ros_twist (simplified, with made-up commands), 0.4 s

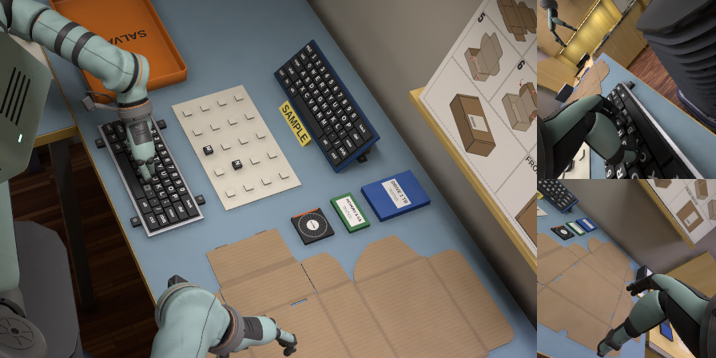R 445 -260 202, 0 0 -100, 100 0 0, 81, tips 13 -10 103, 18 89 104, 3 90 105. L 365 235 13, 1 0 -100, -18 98 0, 12, tips 13 -21 90, 14 -55 92, 6 -37 58. Base. Camera 238 -795 1393, 21 56 -80, 96 -26 7

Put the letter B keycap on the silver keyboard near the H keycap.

right_twist: {linear: {x: -0.001, y: 0.000, z: 0.001}, angular: {x: 0.00, y: 0.00, z: 0.00}}
right_gripper: {position: 0.081}
right_thumb: {thumb_x: 0.000, thumb_y: 0.000, thumb_z: 0.000}
right_index: {index_x: 0.000, index_y: 0.000, index_z: 0.000}
right_middle: {middle_x: 0.000, middle_y: 0.000, middle_z: 0.000}
left_twist: {linear: {x: 0.066, y: -0.007, z: 0.048}, angular: {x: 0.00, y: 0.00, z: 0.00}}
left_gripper: {position: 0.013}
left_thumb: {thumb_x: 0.003, thumb_y: -0.005, thumb_z: 0.000}
left_index: {index_x: -0.001, index_y: -0.003, index_z: 0.000}
left_middle: {middle_x: 0.000, middle_y: 0.000, middle_z: 0.004}
cmd_vel: {linear: {x: 0.000, y: 0.000}, angular: {z: 0.000}}
